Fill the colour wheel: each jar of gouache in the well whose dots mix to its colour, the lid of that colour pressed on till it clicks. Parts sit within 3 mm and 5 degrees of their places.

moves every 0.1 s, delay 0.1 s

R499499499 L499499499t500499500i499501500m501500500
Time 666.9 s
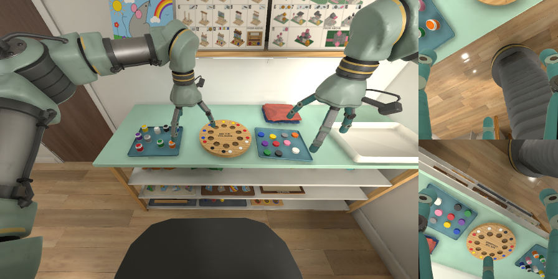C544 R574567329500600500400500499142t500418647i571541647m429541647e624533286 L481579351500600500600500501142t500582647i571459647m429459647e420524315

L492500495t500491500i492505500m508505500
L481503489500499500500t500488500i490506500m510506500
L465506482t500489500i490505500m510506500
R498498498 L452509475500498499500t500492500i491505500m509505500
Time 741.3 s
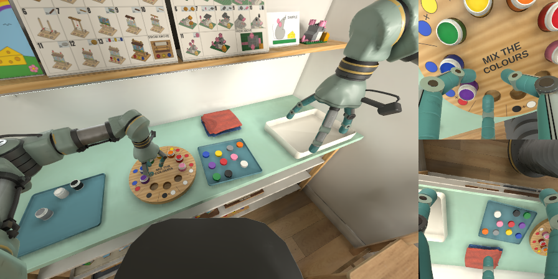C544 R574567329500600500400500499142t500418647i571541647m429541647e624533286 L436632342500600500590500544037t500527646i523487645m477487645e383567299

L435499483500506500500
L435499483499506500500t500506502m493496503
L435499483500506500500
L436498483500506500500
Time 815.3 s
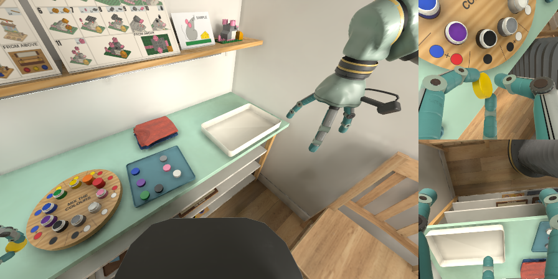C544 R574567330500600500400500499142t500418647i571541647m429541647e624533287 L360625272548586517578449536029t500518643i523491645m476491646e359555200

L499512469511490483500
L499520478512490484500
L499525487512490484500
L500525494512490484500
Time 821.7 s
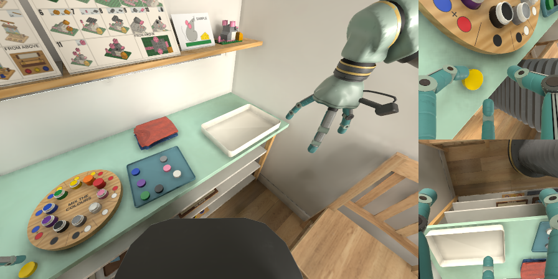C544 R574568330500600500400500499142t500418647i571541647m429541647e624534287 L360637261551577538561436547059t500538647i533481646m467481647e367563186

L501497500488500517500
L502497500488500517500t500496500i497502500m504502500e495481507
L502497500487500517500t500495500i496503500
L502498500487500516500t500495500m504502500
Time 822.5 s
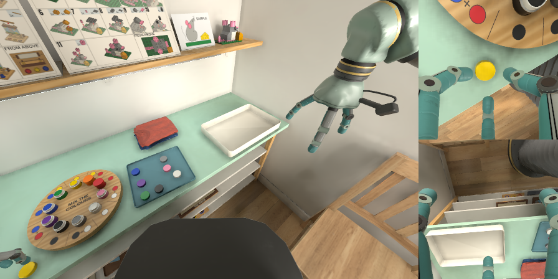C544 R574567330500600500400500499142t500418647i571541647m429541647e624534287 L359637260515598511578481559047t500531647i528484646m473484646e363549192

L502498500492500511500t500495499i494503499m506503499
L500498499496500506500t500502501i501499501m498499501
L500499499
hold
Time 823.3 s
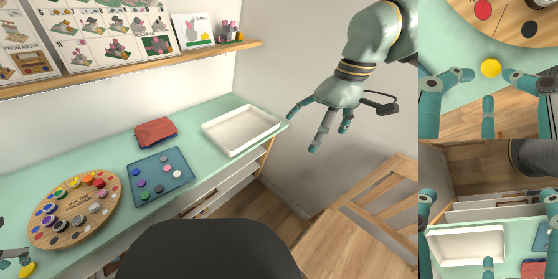C544 R574567330500600500400500499142t500418647i571541647m429541647e624534287 L359637260500600500580500560044t500530647i526485646m474485646e360546198

L502517502e496510508
L501518499
L501518499
L501514499
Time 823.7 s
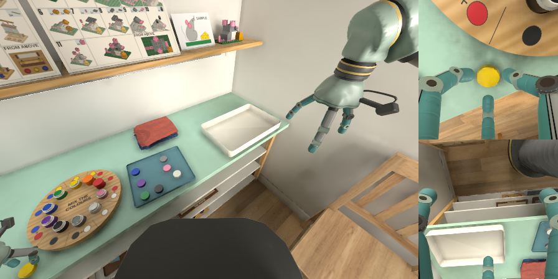C544 R574567330500600500400500499142t500418647i571541647m429541647e624533287 L360643261500600500580500560044t500530647i526485646m474485646e359548200

L501509499
hold
hold
Lt500496500i497502500m503502500
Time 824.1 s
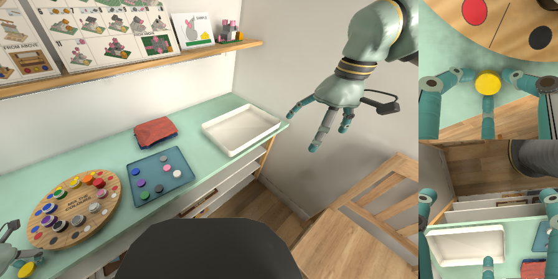C544 R574567330500600500400500499142t500418647i571541647m429541647e624533287 L360647261500600500580500560044t500530647i526485646m474485646e358549202

Lt500489500i491505500m509506500
Lt500494498i493504498m507505498
Lt500488495i485509493m515509493
L500498500t500485492i480511489m520512489
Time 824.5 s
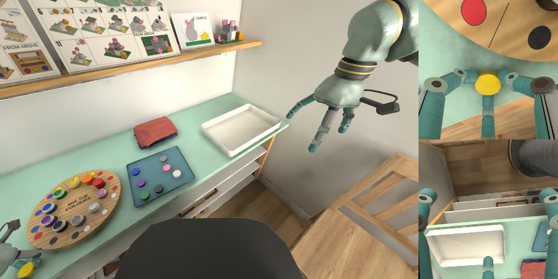C544 R574567330500600500400500499142t500418647i571541647m429541647e624533287 L360647261500600500580500560033t500525646i521488646m478488646e358549202

L500488502t500485494i482510491m519510491
L500475505500499500500
L500463517500497500500
L499458531500495500500m518511491
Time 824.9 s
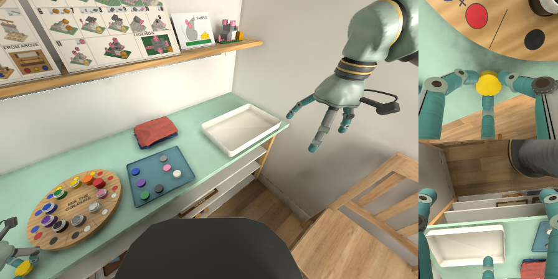C544 R574567330500600500400500499142t500418647i571541647m429541647e624533287 L360643263500600500580500561030t500523645i520489645m480488646e359549202

L499463546500493500500e490505530
L498473555500492500500e487511543
L498484561500491500500e487514554
L497491563500490500500e488514559
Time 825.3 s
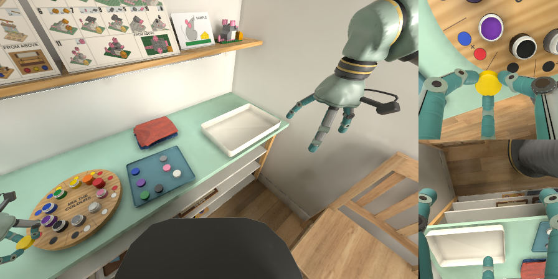C544 R574567330500600500400500499142t500418647i571541647m429541647e624533287 L359631278500600500574500567030t500523646i520489645m480488646e356549210

L497496563500490500500
L497498563500490500500
L497498563500491501500
L498499563501491501500
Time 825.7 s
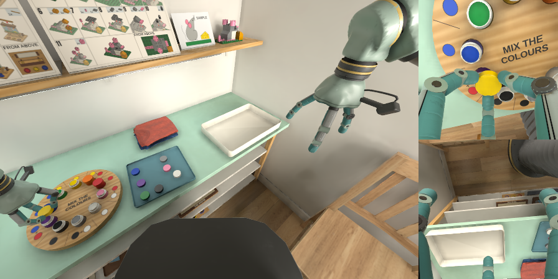C544 R574567329500600500400500499142t500418647i571541647m429541647e624533287 L358630301501600500566500575030t500523646i520489645m480488646e353554230

L498498561501491501500
L498498556501491500500
L499498545500493500500
L499498531500495500500
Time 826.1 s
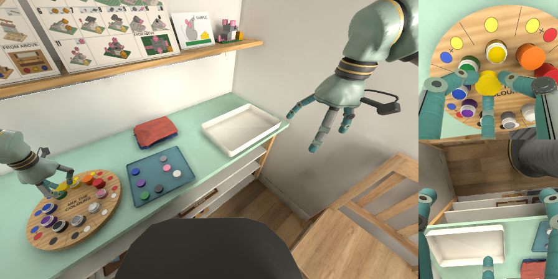C544 R574567329500600500400500499142t500418647i571541647m429541647e624533287 L357630321501600500557500582030t500523646i520489645m480488646e355558250

L500498517e505499521
L500498508501499501500
Lm518512491
hold
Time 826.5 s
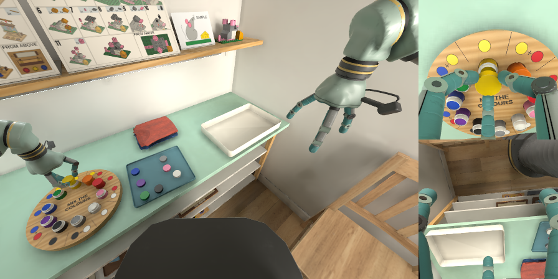C544 R574567329500600500400500499142t500418647i571541647m429541647e624533286 L357630328500600500555500584030t500523646i520489645m480488646e357558258

hold
L500505500
L500511499
L500514499
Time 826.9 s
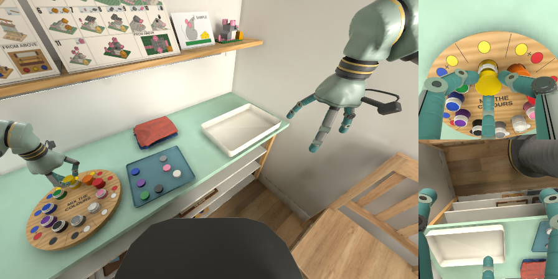C544 R574567329500600500400500499142t500418647i571541647m429541647e624533287 L357631329500600500555500584030t500524646i520489645m479488646e357558259

L500513499
L500509499
L501507499
hold
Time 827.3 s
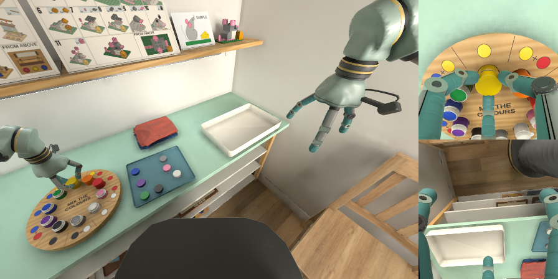C544 R574567329500600500400500499142t500418647i571541647m429541647e624533286 L357635328500600500555500584030t500524646i520489645m479488646e357560260

hold
hold
L500505498t500481491i479513488m523515486
L500510498t500469481i464521472m537522470
L500514498t500460471i456526457m545526454
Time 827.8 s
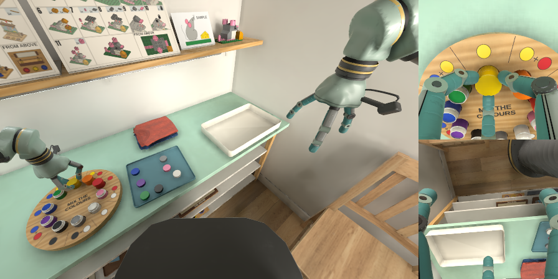C544 R574567329500600500400500499142t500418647i571541647m429541647e624533287 L357636329500600500555500584030t500524646i520489645m479489646e357560260

L499515498
L499514497m544526456
L499513497t500462473i456525457m544526458
hold
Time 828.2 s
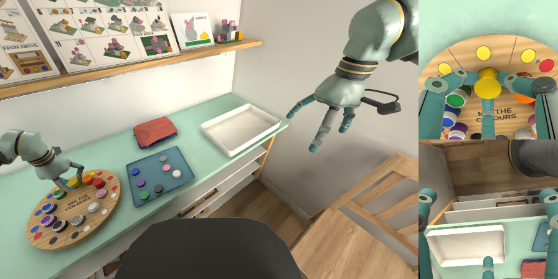C544 R574567330500600500400500499142t500418647i571541647m429541647e623533287 L356638329500600501554499584028t500521644i519489644m481489644e356561261

hold
L499506498
L500500498t500470482i464522472m537521472
L500499498t500489495i485509493m515509493
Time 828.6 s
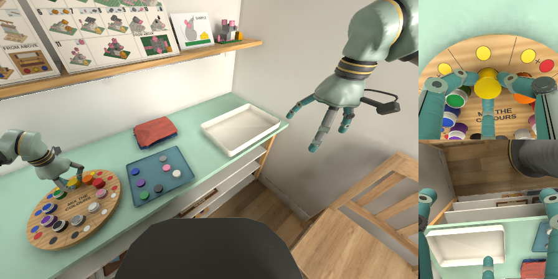C544 R574567330500600500400500499142t500418647i571541647m429541647e623533287 L356638329500600501554499584028t500521644i519488644m481489644e356561261

L500499498t500501500i500500501m501500500
Lt500502500i501499500m499500500
Lt500502500i502499500m498499500
Lt500503500i502498500m498499500
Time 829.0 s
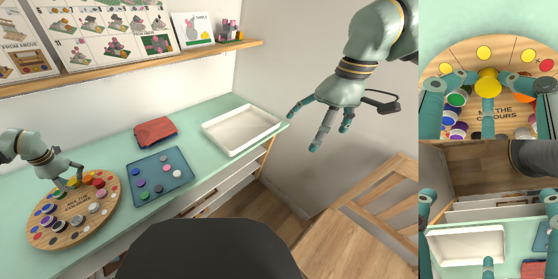C544 R574567329500600500400500499142t500418647i571541647m429541647e624533287 L357637329500600500555500584032t500524645i521488645m479487645e357561260

Lt500511501i510495501m491495501
Lt500512501i510494501m491495501
Lt500509501i508496501
Lt500503501i504498501m496498501
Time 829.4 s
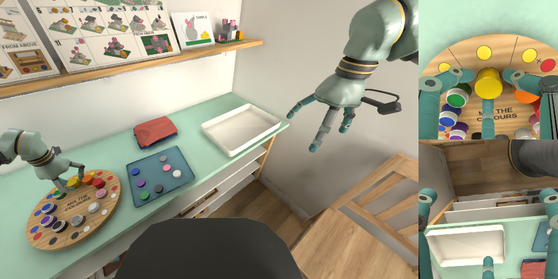C544 R574567329500600500400500499142t500418647i571541647m429541647e624533286 L357638328500600500555500584049t500533645i528484646m472484646e357561260

L501496499t500501501
L501484499
L503473500
L514474504500503500500
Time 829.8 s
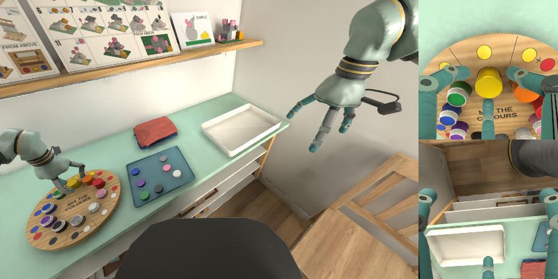C544 R574567329500600500400500499142t500418647i571541647m429541647e624533286 L357637328500600500555500584057t500537646i532482646m468482647e357560260

L528485509500507500500
L546495516500512500500
L558498520500514500500t500496500i497502500m504502500
L565498523500516500500i496503500
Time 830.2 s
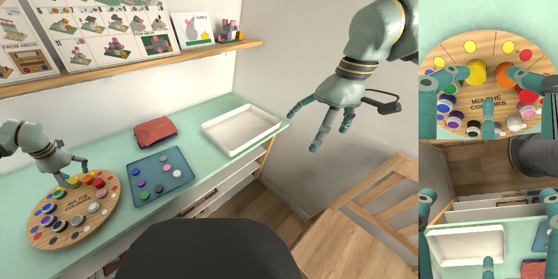C544 R574567329500600500400500499142t500418647i571541647m429541647e624533287 L364631331500600500560500580057t500537646i532482647m468482647e358559262

L567498523500517500500t500495500m504502500
L567498523500517500500t500496499i495503499m505503499
L567499522500517500500t500483494i479512491m522513491
L565502521500516500500t500495499i493504498m506504498
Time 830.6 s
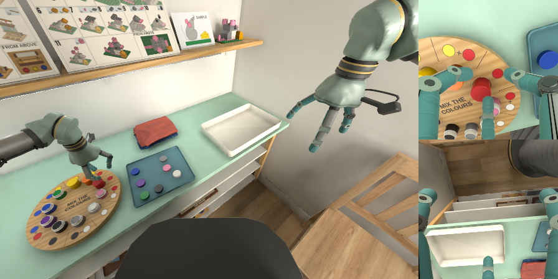C544 R574567329500600500400500499142t500418647i571541647m429541647e624533286 L386630339500600500575500567047t500532646i528484646m473484646e363560273

L560505520500515500500t500486495i482510492m517510492
L546510515500512499500t500508504i511494505m489494505
L531513510500508499500t500508503
L515511504m487492505
